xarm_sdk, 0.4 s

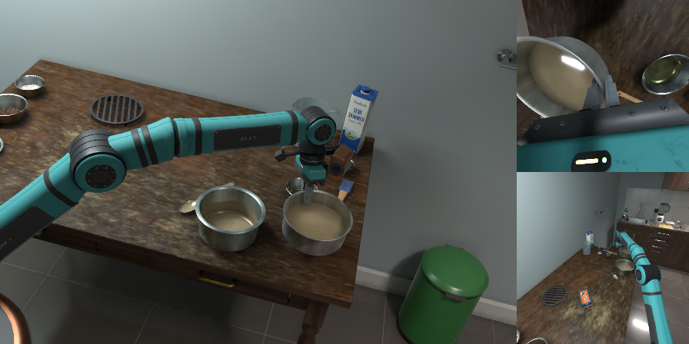R 1021 -267 109, -4 -16 -99, 29 94 -17, 10. Camera 140 -1178 1172, 48 62 -62, 84 -52 13
arm.set_servo_cartesian([1021.3, -266.8, 108.8, -170.4, 0.3, 163.2])
arm.set_gripper_position(77)

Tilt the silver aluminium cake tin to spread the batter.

arm.set_servo_cartesian([1010.5, -254.3, 135.0, -167.0, 0.4, 162.7])
arm.set_gripper_position(1)
